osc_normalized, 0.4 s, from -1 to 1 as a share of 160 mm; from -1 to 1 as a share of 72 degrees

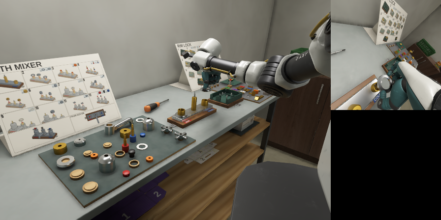R 359 -777 110, 0 0 -100, 5 -100 0, 28, tips 17 18 108, 17 77 108, 6 45 63, -10 43 56, -22 42 51. Base. Camera 165 221 434, 34 -85 -39, -93 -37 2

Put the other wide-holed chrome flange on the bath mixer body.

[-0.005, 0.000, -0.248, 0.022, -0.033, -0.005, 0.71, 0.000, 0.000, 0.000, 0.000, 0.000, 0.000, 0.000, 0.000, 0.000, 0.000, 0.000, 0.000, 0.000, 0.000, 0.000, 0.000, 0.000, 0.000]
